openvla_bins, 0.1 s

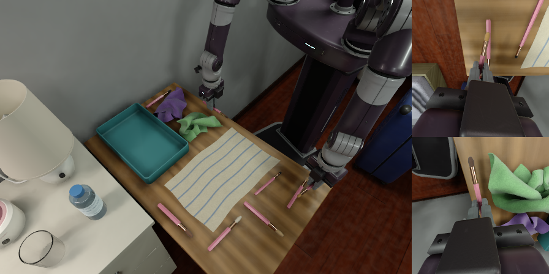R 24 -132 1031, 2 59 81, -68 60 -42, 10. L 340 145 774, 2 60 80, -58 -65 50, 10. Base. Camera 790, -2 -60 -80

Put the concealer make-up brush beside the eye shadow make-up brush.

128 126 125 128 128 128 20 124 123 131 128 135 138 20 128 128 128
